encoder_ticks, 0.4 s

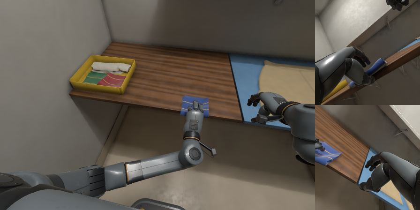R joints 93 106 -125 138 7 -39 100, 514 -279 118, 25 0 -97, 97 0 25, 50, tips 17 13 124, 27 80 125, 6 80 125, -13 40 67. L joints 17 9 -62 79 -81 -65 106, 549 -81 19, 85 -1 -53, -53 -3 -85, 40, tips 17 -18 124, 26 -74 125, 6 -75 125, -13 -40 67. Torso joints 598. Base. Head 11 50. Camera 125 15 547, 62 13 -77, 20 -98 0
3107,3250,620,3622,2132,1605,3182,50,17,13,124,27,80,125,6,80,125,-13,40,67,2244,2148,1340,2946,1123,1311,3255,40,17,-18,124,26,-74,125,6,-75,125,-13,-40,67,598,0,0,2048,2178,2622

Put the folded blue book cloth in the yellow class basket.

3107,3250,620,3622,2132,1605,3182,50,17,13,124,26,79,124,6,80,125,-13,40,67,2240,2150,1338,2953,1122,1309,3252,27,17,-24,124,26,-66,125,6,-67,125,-13,-40,67,597,0,0,2048,2178,2623
